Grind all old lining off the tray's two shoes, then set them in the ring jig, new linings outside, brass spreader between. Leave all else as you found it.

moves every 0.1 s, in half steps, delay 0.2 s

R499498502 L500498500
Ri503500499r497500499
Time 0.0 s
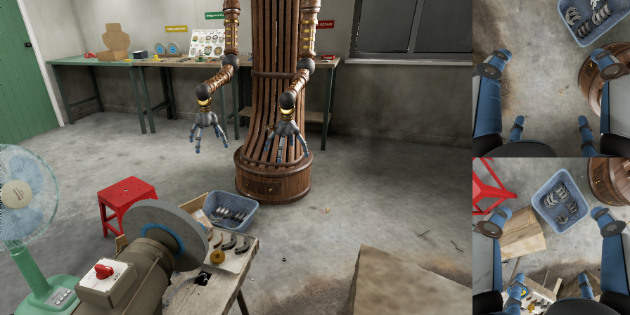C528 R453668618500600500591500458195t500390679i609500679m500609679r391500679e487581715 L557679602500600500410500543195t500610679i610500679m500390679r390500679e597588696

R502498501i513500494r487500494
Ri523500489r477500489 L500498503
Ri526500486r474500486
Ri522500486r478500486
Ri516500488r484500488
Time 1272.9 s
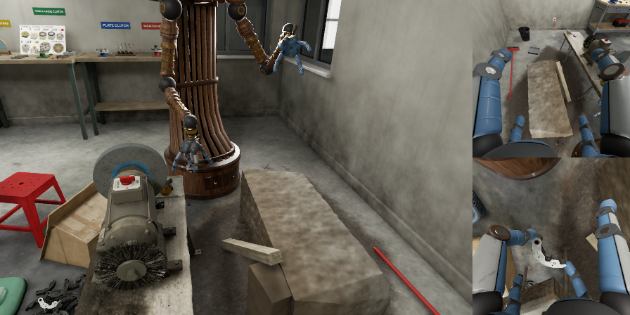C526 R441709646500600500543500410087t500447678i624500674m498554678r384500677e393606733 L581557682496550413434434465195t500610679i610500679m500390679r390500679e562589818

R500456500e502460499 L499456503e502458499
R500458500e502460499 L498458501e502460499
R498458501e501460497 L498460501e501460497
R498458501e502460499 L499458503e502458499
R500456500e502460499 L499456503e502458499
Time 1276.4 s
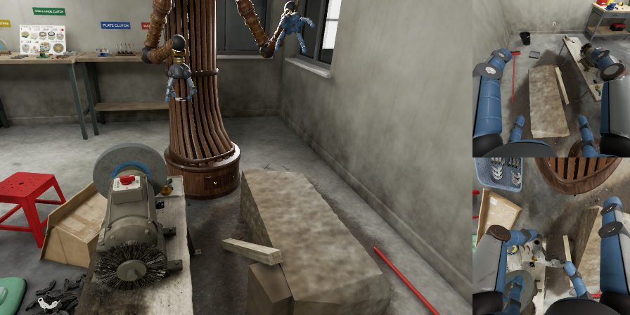C526 R426610667502600494586496450087t500447678i629500671m500554678r384500677e363567748 L581530681496549413434434465195t500610679i610500679m500390679r390500679e560562815

B535465500
B540461500
R500500500 B544457500
B545452496
B543446490
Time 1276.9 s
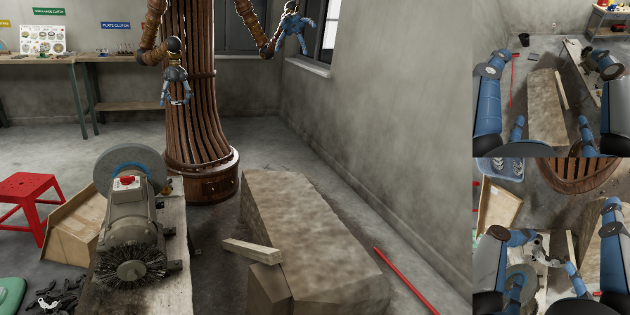C526 R425610643502600495587495451087t500447678i629500671m500554678r384500677e362567720 L579529658498549413434434464195t500610679i610500679m500390679r390500679e558562791

B543450496
B543456500
B539465503
B532473503
B525480502
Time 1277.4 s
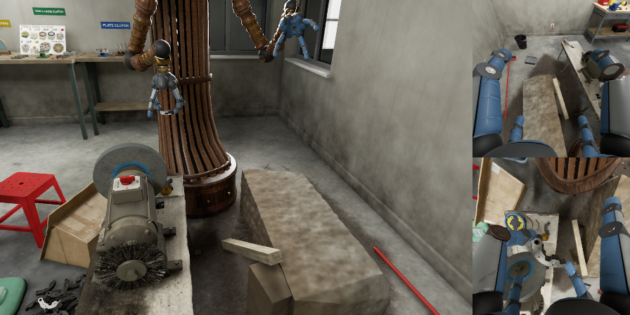C526 R417611603502600496586496450087t500447678i629500671m500554678r384500677e355567688 L570530615496550414433435465195t500610679i610500679m500390679r390500679e552562754

B519486501
B511492500
hold
hold
hold
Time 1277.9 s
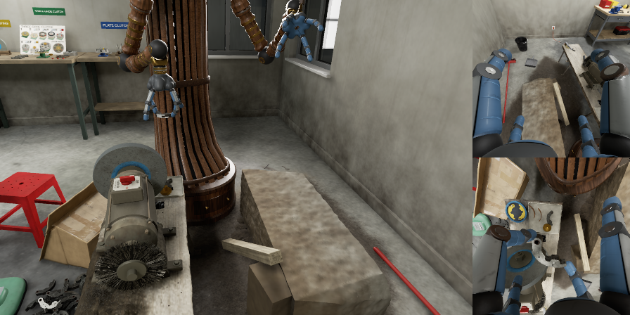C526 R417611593502600495586496450087t500447678i629500671m500554678r384500677e354567677 L571530606497550414434434465195t500610679i610500679m500390679r390500679e551562744

hold
hold
hold
hold
hold
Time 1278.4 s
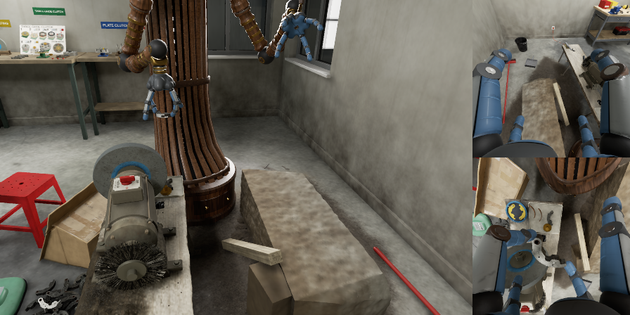C526 R417611594502600495586496450087t500447678i629500671m500554678r384500677e355567676 L571530607496550413434434465195t500610679i610500679m500390679r390500679e551562744

hold
B503497500
B512489500
B524478501
B533471501
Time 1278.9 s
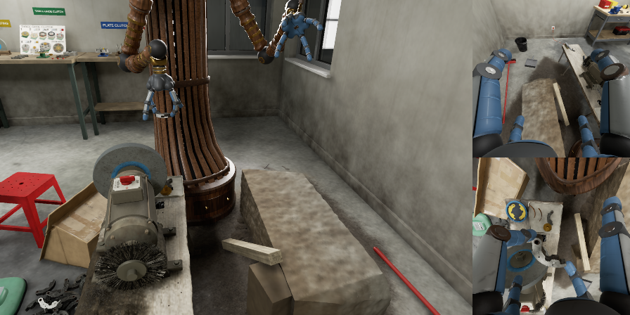C526 R417610593502600495586496450087t500447678i629500671m500554678r384500677e354567674 L571529606496549413434434465195t500610679i610500679m500390679r390500679e551562741

B534470500
B527476500
B515487501
hold
hold
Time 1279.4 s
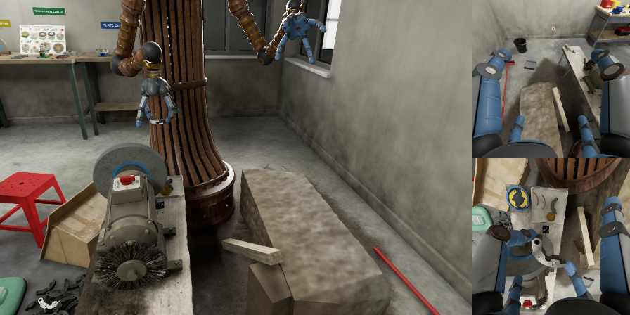C526 R416611570502600496587496450087t500447678i629500671m500554678r384500677e354568653 L570530583497551414434434464195t500610679i610500679m500390679r390500679e550562722

hold
hold
hold
hold
Rm498458483
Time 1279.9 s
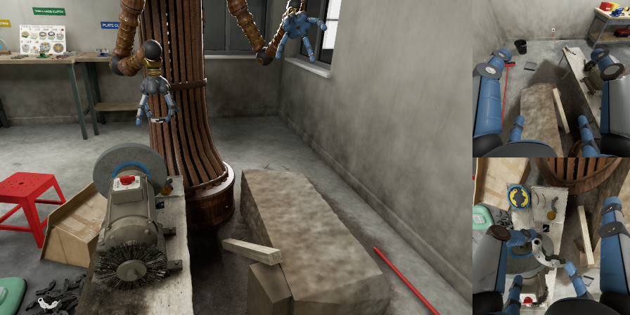C526 R416610573502600495587496450087t500447678i629500671m500554678r384500677e354568653 L570529587497549413434434465195t500610679i610500679m500390679r390500679e550562723

hold
hold
R506506498500504500500m501458483
R524534489503526503500
R544564481506552504500
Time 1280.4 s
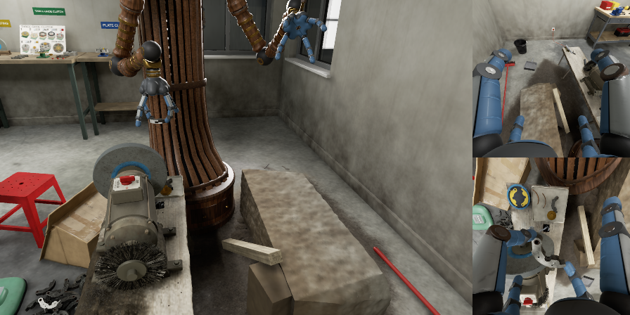C526 R416610572502600495586496450087t500447678i629500671m498554678r384500677e354568653 L570529586497550413434434465195t500610679i610500679m500390679r390500679e550562723

R554576480506564504500
R554578480506564504500
R552578480507564506500
R552576480505564507500
R552576478503562507500
